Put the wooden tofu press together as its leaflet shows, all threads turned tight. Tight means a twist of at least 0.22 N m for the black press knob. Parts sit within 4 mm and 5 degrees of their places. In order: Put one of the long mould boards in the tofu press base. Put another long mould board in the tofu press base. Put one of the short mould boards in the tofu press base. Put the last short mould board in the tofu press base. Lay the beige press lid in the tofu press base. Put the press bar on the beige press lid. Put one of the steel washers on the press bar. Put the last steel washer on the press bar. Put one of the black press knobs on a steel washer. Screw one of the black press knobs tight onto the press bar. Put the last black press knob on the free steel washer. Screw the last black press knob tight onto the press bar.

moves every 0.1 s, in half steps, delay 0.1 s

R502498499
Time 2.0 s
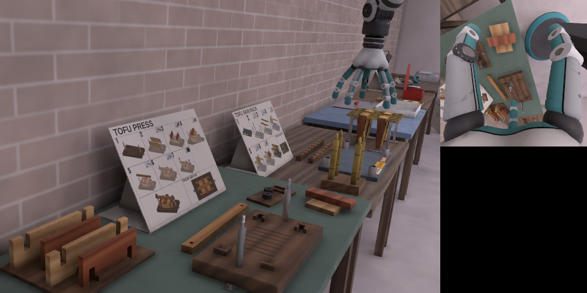C515 R611550594500600500480500402158t500410647i585472647m553573647r447573647l415472647e638424518

Ri502499499l498499499
Ri510497495l490497495
Ri519494489l481494489
Ri518494489l482494489
Ri516495489l484495489
Ri512496491l488496491
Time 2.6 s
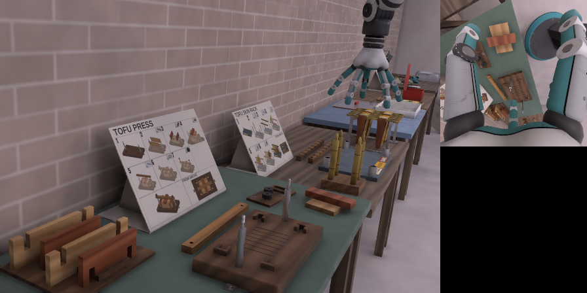C515 R611549594500600500480500402158t500410647i603467637m553573647r447573647l397467637e638424518

Ri507498494l493498494
Ri504499496l496499496
hold
B502502500
B507508500
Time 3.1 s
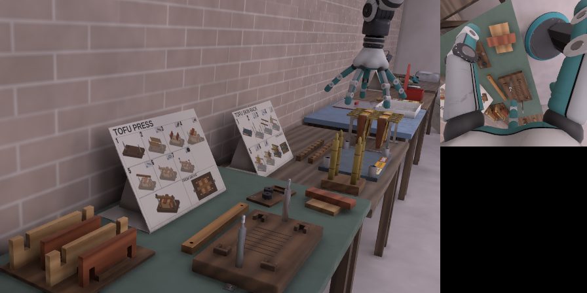C515 R611549594500600500480500402158t500410647i612464629m553573647r447573647l388464629e637424518

B515516500
B523525500
B529532500
B534538500
B539542500
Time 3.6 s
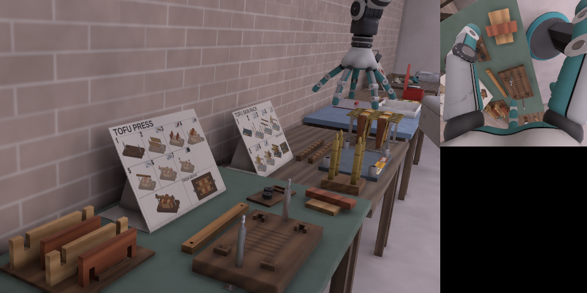C515 R596549582500600500480500402158t500410647i612464629m553573647r447573647l388464629e622424506

B542546501
R497500500 B544548501
B544549500
B544548500
B542546500
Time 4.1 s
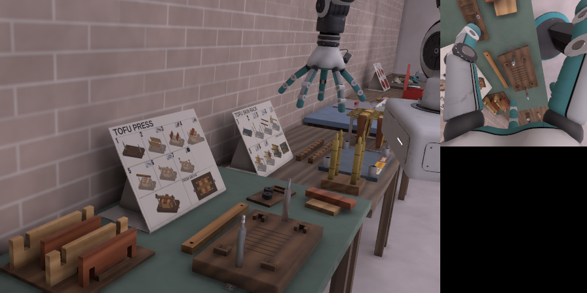C515 R569550564500600500480500402158t500410647i612464629m553573647r447573647l388464629e599424490

B539542500
B535538500
B529532500
B523525500
B516517501
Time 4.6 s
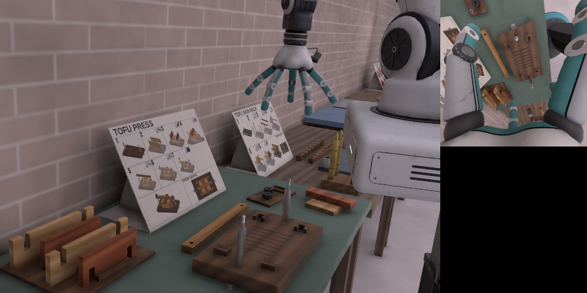C515 R546549547500600500480500402158t500410647i612464629m553573647r447573647l388464629e575424473

B508509500
hold
hold
hold
hold
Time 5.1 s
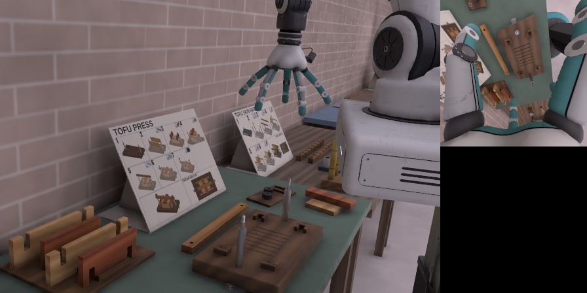C515 R543549545500600500480500402158t500410647i612464629m553573647r447573647l388464629e570424469

hold
hold
hold
hold
R502502499
R502514499e500516500
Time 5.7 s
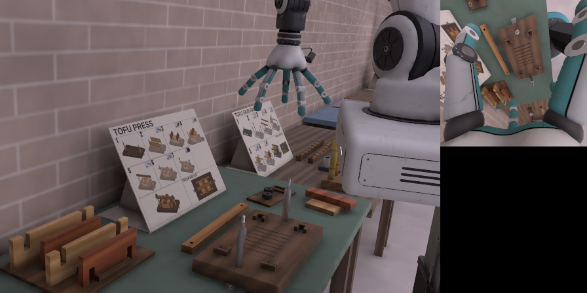C515 R543550545500600500480500402158t500410647i612464629m553573647r447573647l388464629e570424469

R502530499e500534500
R500544497e498544501
R499552498e497544507
R500548500e498542504
R500540500e500542500
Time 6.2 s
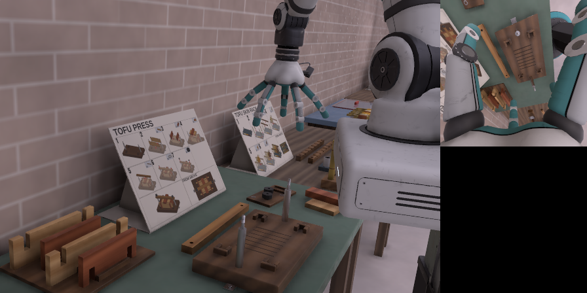C515 R543562545500600500480500402158t500410647i612464629m553573647r447573647l388464629e569435470

R502536499e500542497
R500540497e500542500
R502540499e500540500
R502532499e502538496
R502518499e504530492
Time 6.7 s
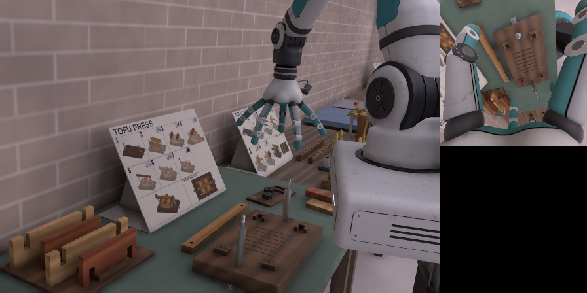C515 R543572545500600500480500402158t500410647i612464629m553573647r447573647l388464629e569444470

hold
hold
hold
hold
hold
R481504487500510500500t500504500m498497500r502497500
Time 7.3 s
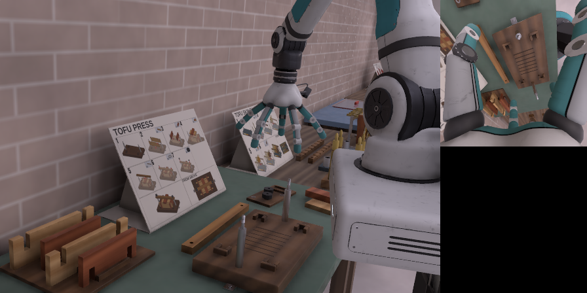C515 R543573545500600500480500402158t500410647i612464629m553573647r447573647l388464629e570448469

R458508476500520500500t500507500m496494500r504494500
R430514462500532500500t500510500m494492500r506492500
R412518450500544500500t500510500m494492500r506492500
R399522442500550500500t500509500m494492500r506492500
R392524440500554500500t500507500m494491500r506491500
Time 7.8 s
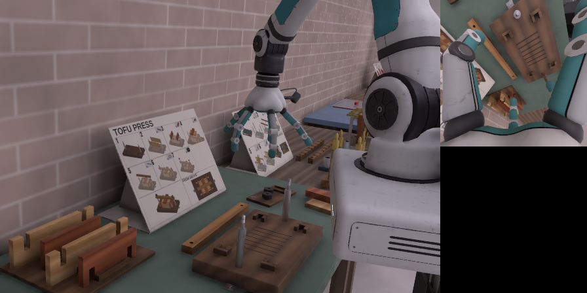C515 R529576537501600500457500410143t500420647i612464629m547564647r453564647l388464629e565448468

R389526439501556502500t500505500m494491500r506491500
R389528439500554503500t500505500m494491500r506491500
R391528438500554503500t500506500m493491500r507491500
R389528439500554503500t500507500m493491500r507491500
R392530440500554503500t500508500m493491500r507491500
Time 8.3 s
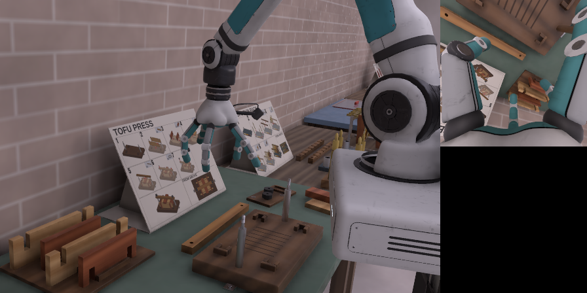C515 R496584519501600500415501447112t500431647i612464629m537550647r463550647l388464629e548453468

R392532440500556503500t500508500m493491500r507491500
R392534440498556501500t500508500m493491500r507491500
R392534440498554501500t500508500m493490500r507490500
R393538441500552503500t500508500m493490500r507490500
R394540443500552503500t500510500m493490500r507490500
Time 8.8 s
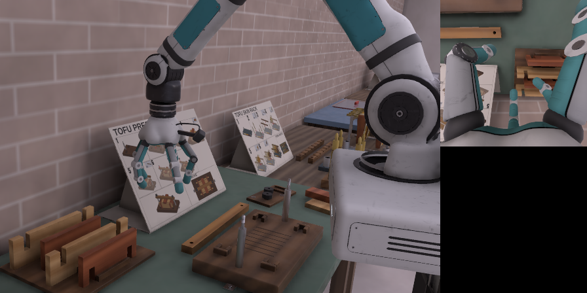C515 R469593504501600500400501491085t500442647i612464629m528539647r472539647l388464629e533461467

R396546445500552503500t500511500m493490500r507490500
R398550445501552502500t500511500m493490500r507490500
R410556451501546502500t500511499m493490499r507490499
R426558460500536503500t500511499m496495499r504495499
R454550477500524503500t500511500m497496500r503496500
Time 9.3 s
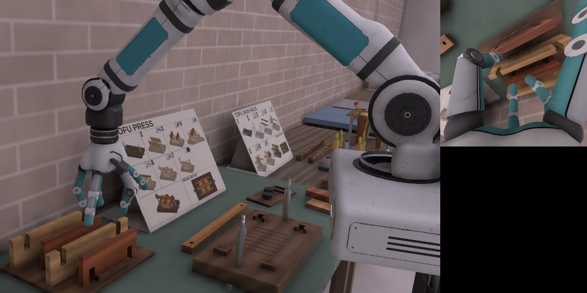C515 R439608488501600501408501540048t500460647i612464629m517523647r483523647l388464629e510481462

R479538491500512503500t500512500
R494520499t500506500m500499500r500499500
R500506500t500507497i500500501m495493497r505493497l500500501
Rt500501500i501500500m500499500r500499500l499500500
Rt500502500m499500500r501500500
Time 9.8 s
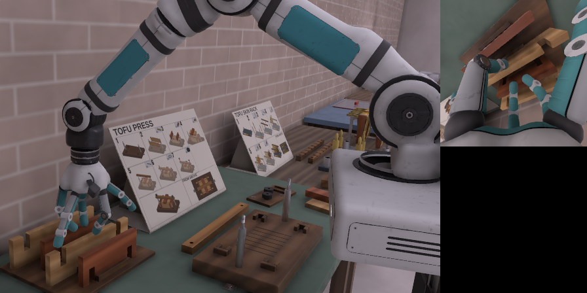C515 R434615485500600500412500548035t500472646i613464629m515520646r485520646l387464629e507486462

R501498502500502500500t500507497i497501503m496496497r503496497l503501503
Rt500499501i499500500m501502501r499502501l501500500
R505504504t500499500m501501500r499501500
R510512510t500503499i499500501m498497499r502497499l501500501
R512522513t500501501i504499496m502502501r499502501l496499496
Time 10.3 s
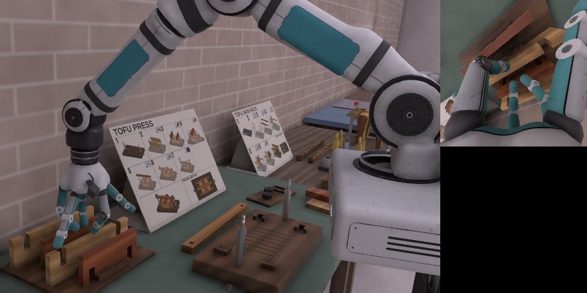C515 R434616486500600500413500548032t500474646i610464632m513519646r487519646l390464632e507486463

R510530510i504499496l496499496
R506530505i503499497m500500501r500500501l497499497
R504522502t500503501m498497501r502497501
R503510500t500505500m497496500
Rt500505500m497496500r503496500
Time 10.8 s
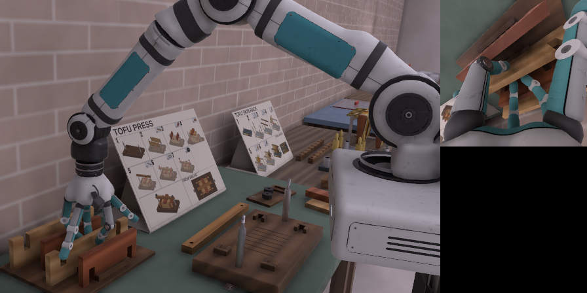C515 R435623488500600500413500548027t500477647i610464632m513517647r488517647l390464632e505490464

Rt500505500m497495500r503495500
Rt500505500m497496500r503495500
Rt500505500m497496500r503495500
Rt500505500m496495500r504495500
Rt500500499r501499499
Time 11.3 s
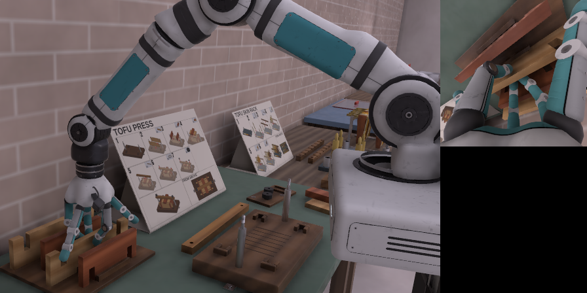C515 R435623488500600500413500548014t500484647i610464631m509512647r491512648l390464631e505490464

Rt500507496i502499498m496495496r504494496l498499498
Rt500519488i499500500m491486489r510485489l501500500
Rt500529479i496501503m486480481r514479482l504501503
Rt500530478i494502505m486478481r515478481l506502505
Rt500529478i495502504r514478481l505502504
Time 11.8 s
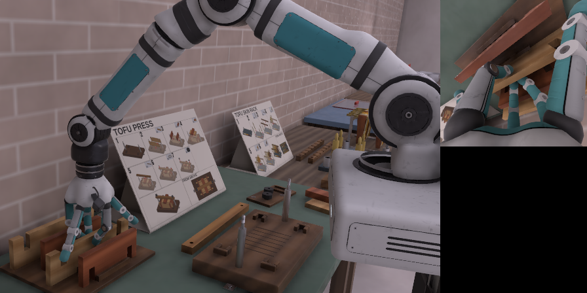C515 R435623488500600500413500548008t500486646i606466636m506510646r494510646l394466636e505490464

Ri497501502r514478482l503501502
R503494500i498501501l502501501
hold
hold
hold
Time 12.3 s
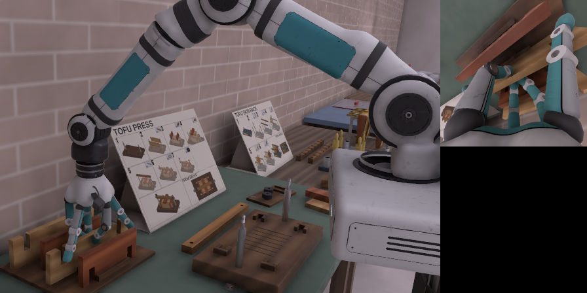C515 R435623488500600500413500548008t500486646i597469642m506510646r494510646l403469642e506490464

R503484500i504499497m487478482r513477482l496499497
R503468500
R507446503
R515430504
R537416507
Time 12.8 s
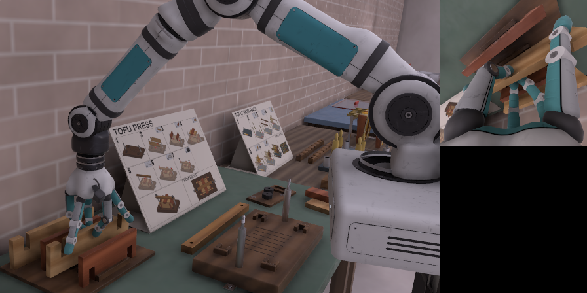C515 R436617488500600500412500548008t500486646i595470643m506510646r494510646l405469643e508485463

R563410511i504498497m488477482r512477482
R582412517
R596418520
R604428521499498498500
R607434521
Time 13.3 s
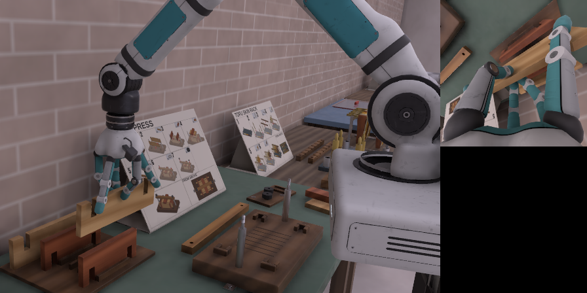C515 R453594491500600500412499548008t500486646i595469643m506510646r494510646l405470643e525465461

R610440522
R614446524
R618454523
R618460523
R621466524499498498500m489477482r511476482
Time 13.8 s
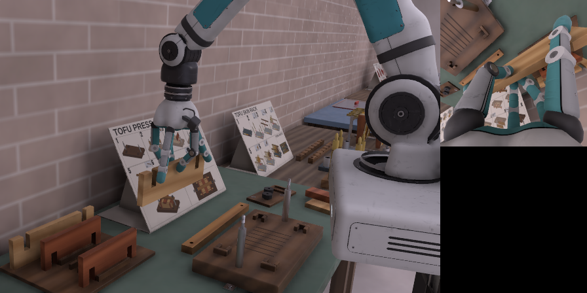C515 R483579497499600500412500548008t500486646i595469643m506510646r494510646l405470643e549449457

R624474524
R625484526
R625494526
R624510524502498499500
R621524524
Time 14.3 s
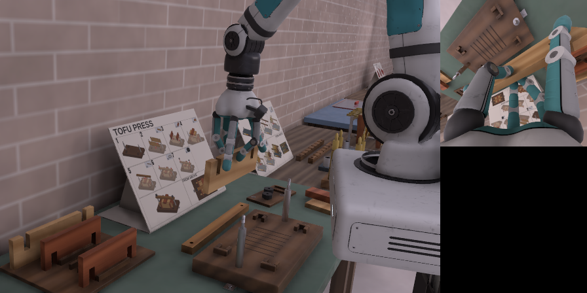C515 R516573503499600499412500547008t500486646i595469643m506510646r494509646l405470643e570443449

R611544523
R600566522m490476482r510476482
R583588519
R565602515
R541604509
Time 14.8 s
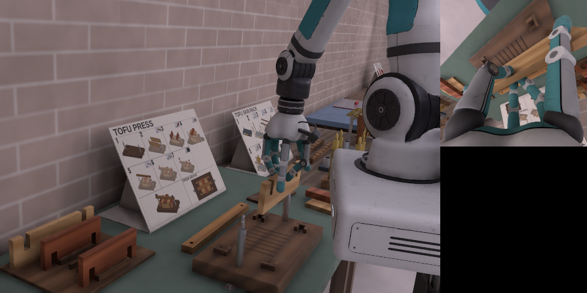C515 R546591509499600500411499546008t500486646i595469643m506509646r494509646l405470643e570445460

R524596505
R511574502
R504550499
R502524499
hold
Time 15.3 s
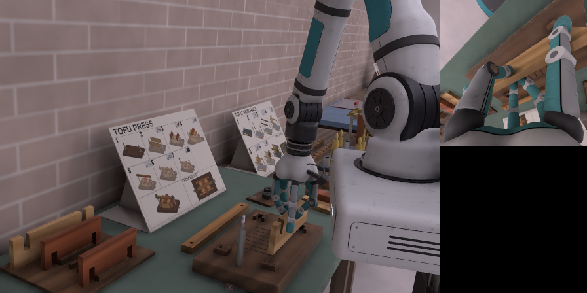C515 R550611510500600500411500546008t500486646i595469643m506509646r494509646l405470643e564453478

Rt500529478m491476482r509476483
hold
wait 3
R500500500
hold
hold
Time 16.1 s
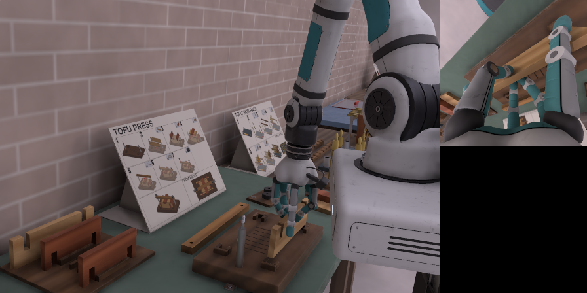C515 R550611510500600500411500546008t500486646i595469643m506509646r494509646l405470643e564453479

hold
R499500498499498498500
R498504497498498497500m492476482r508476483
R496508498496500495500
R497510500496500498500
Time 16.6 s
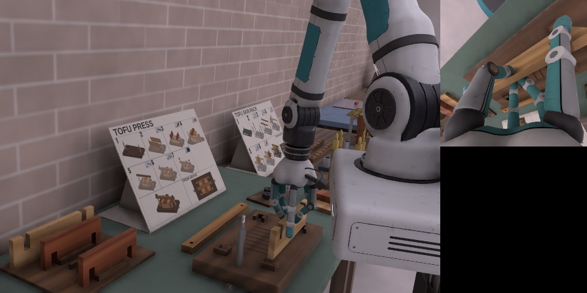C515 R550613509502600498411502545008t500486646i595469643m506509646r493509646l405470643e562454480

R500510500
R502506503498500501500
R505504506
R505506506
R501508502503500498500
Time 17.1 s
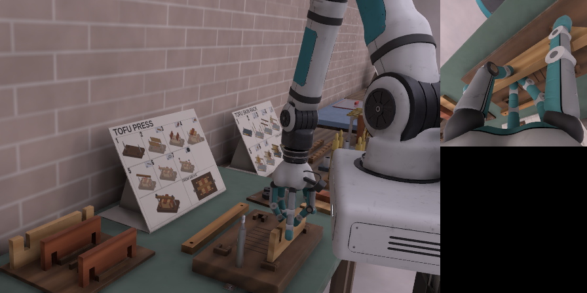C515 R550615510502600497411503545008t500486646i595469643m506509646r493509646l405470643e562456483

R498508497506500498500t500530477m493476483r507476484
R498508494506500498500
R499508496
R500506497
R500502497
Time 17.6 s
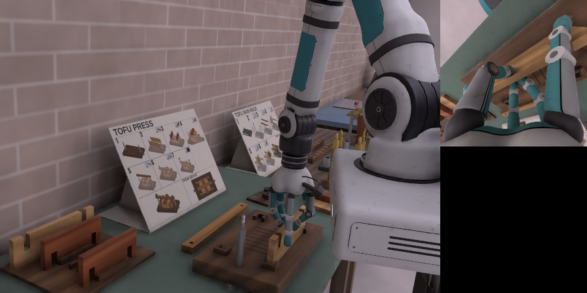C515 R550617510503600500411503545008t500486646i595469643m507509646r493509646l405470643e560457484

hold
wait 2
Rt500516490i502499499m495488493r505488493l498499499
Rt500499500i501500500m500499500r500499500l499500500
Rm501500500r499500500
Rm501501500r499501500
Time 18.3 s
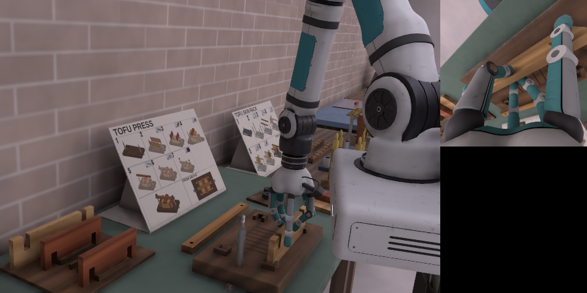C515 R550617510503600500411503545010t500484647i596469643m507510646r493510646l405469643e559457484

Rt500500499
R500500500i502499499m501501499r499501499l498499499
Rt500496499i504498497m504504499r497504499l496498497
Rm504505499r496505499
Ri503499498m503504500r497504500l497499498
R502496499t500498501i508498494m502503501r497503501l492497494
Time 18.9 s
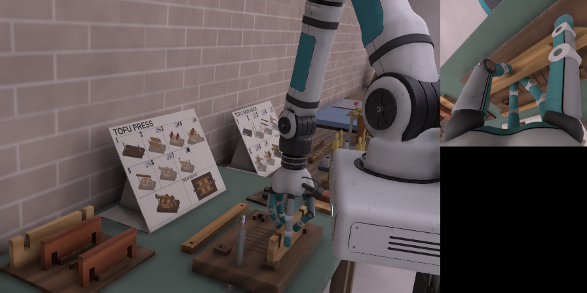C515 R550618510503600500411503545019t500481646i597468642m510514645r490514645l403469642e559457484

R502484499t500495501i511497492m503505501r496505501l489496492
R500468500m503504501l491497493
R497448500i509497492l491497493
R492434499t500499500i506498495l494498494
R472432496m501501500
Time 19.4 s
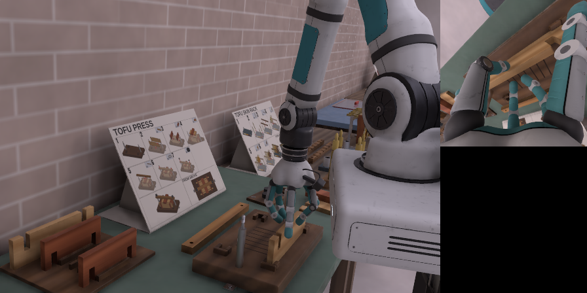C515 R549611510503600500411503545032t500475646i608465633m514519646r486519646l392465634e562453478

R446436494l497499497
R415444495i504499496l498499498
R392454494i503499497
R381466492l496499496
R377476490500502503500i503499497
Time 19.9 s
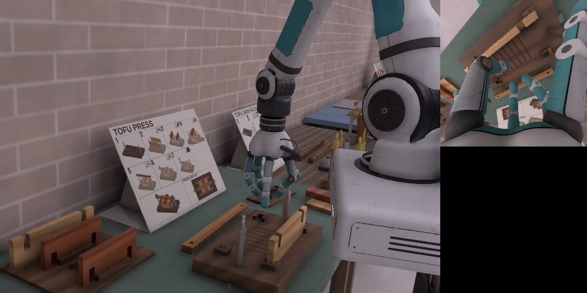C515 R532595509504600501411503545033t500475646i611464631m514520646r485520646l391464632e562447463

R375484492
R375490492l497499498
R374494493
R374498493498502504500l497499497
R375504492
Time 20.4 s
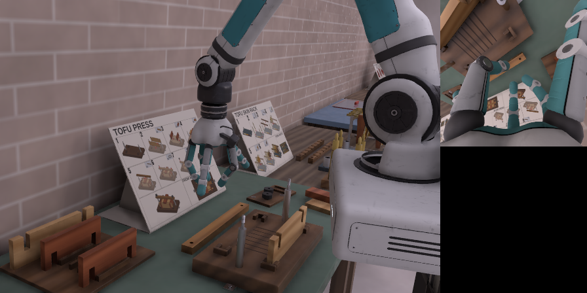C515 R498590506503600501411503546033t500475646i612464630m514520646r485520646l389464631e548451464

R375506492
R375510492
R378512492
R380516491500502503500
R378520492
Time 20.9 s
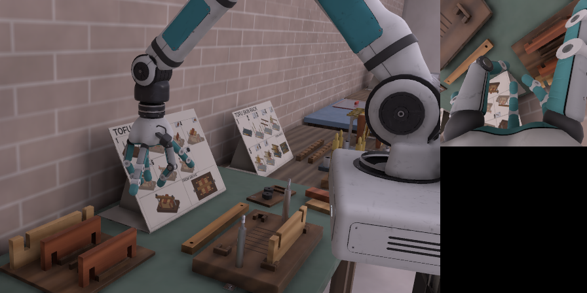C515 R463593504503600500412502547033t500475646i612464630m514520646r485520646l387463629e529463467

R379524494501500504500
R381528492
R384536493
R388544492500502503500
R404554493
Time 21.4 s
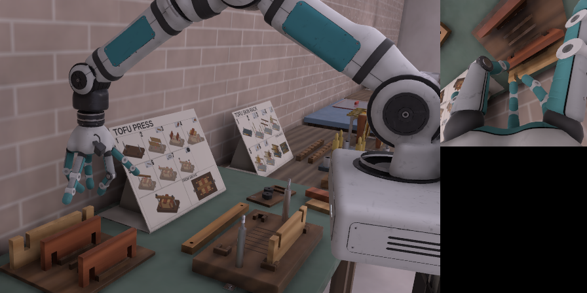C515 R429600502501600500412501548033t500475646i612464630m514520646r485520646l387463629e510485468

R422558495
R452552498
R480540500
R497520502
R501504502
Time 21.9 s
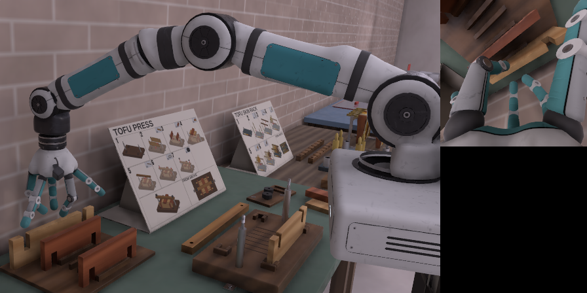C515 R411614501501600500412501548033t500475646i612464630m514520646r485520646l387463629e499511469

hold
hold
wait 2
R504498502
hold
hold
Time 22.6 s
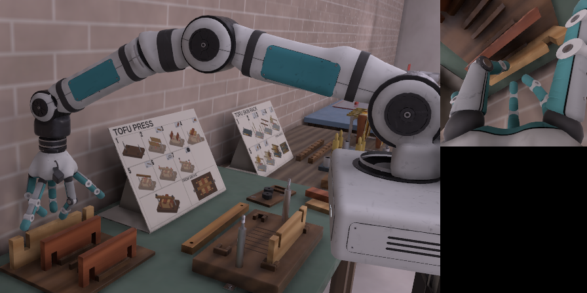C515 R411615501500600500412500548033t500475646i612464630m514520646r485520646l387463629e499511469

hold
R502506499
R502518499
R502530499
R503532500t500501500i501500499m499499500r501499500
R503526500t500505500m498496500r503496500
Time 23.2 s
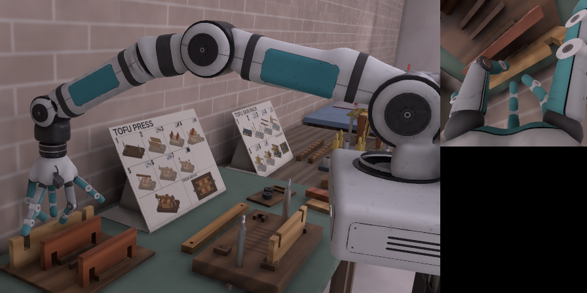C515 R411620501501600500412501548033t500475646i612464630m514520646r485520646l387463629e498516469

R501514502
R503506500t500505500i502499498m497496500r503496500
R503502500t500505500m497496500r503496500
Rt500505500m497496500r503496500
Rt500505500m497496500r503496500
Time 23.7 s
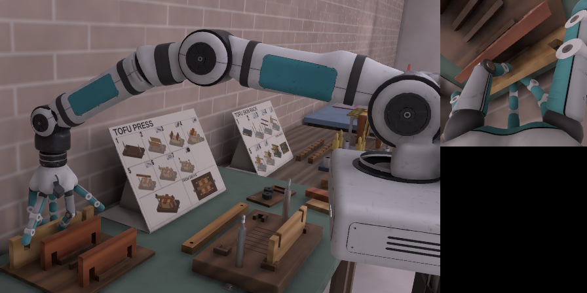C515 R411623501500600500412500548021t500482647i612464630m511515647r489515647l387463629e498518469

Rt500505500m497496500r503496500
Rt500505500m497496500r503496500
Rt500505497m497496497r503496497l501500501
Rt500516489i498501502m491487490r509487490l504501504
Rt500526480i495502504m486480483r514480483l506502505
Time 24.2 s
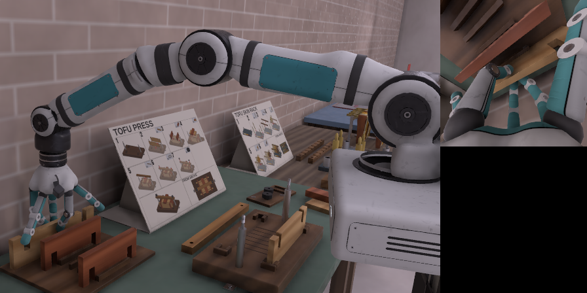C515 R411623501500600500412500548013t500486647i612464630m508512647r492512647l387463629e498518469

Rt500529477i492503507m486479482r514478482l506502505
Rt500528478i492502506m487479483l506502505
Ri495501504l506502505
R502496499t500527479l506502505
Ri499500500m488478483l506502504
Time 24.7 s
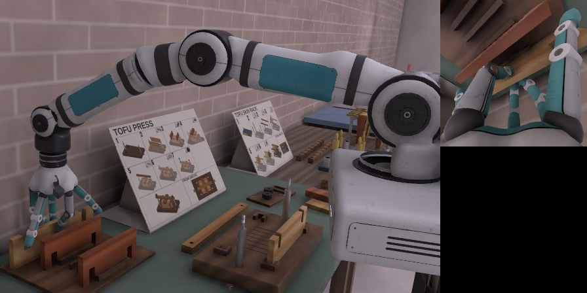C515 R411623501500600500412500548009t500488645i600467640m507511645r494511645l396466637e498517469

Rr512478482l505502503
R503496500
Ri496502502l505502503
Ri494502504r511478483l506502503
R504490499
